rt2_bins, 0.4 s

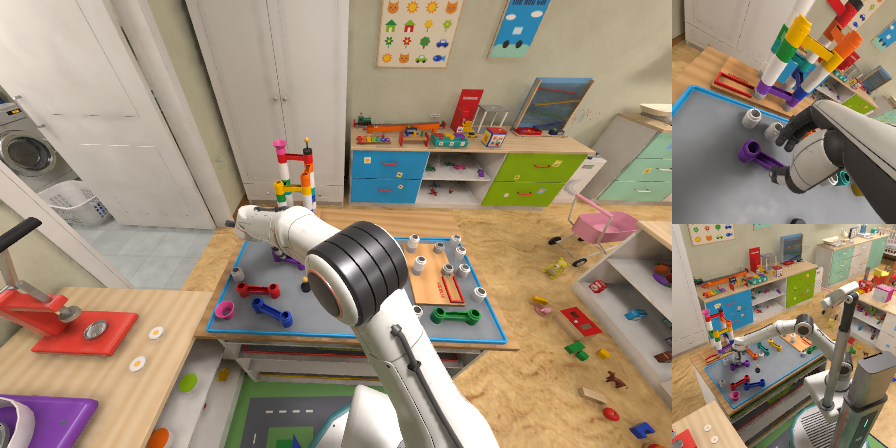R 515 550 866, 0 -1 -100, 100 -6 0, 38, tips 22 37 177, 34 96 178, 9 96 178, -14 57 94, -31 55 85. Base. Camera 20 186 1535, 70 24 -68, 32 -95 0

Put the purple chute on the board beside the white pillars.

0 127 126 115 128 128 128 184 128 128 128 128 128 128 128 128 128 128 128 128 128 128 128 128 128 128
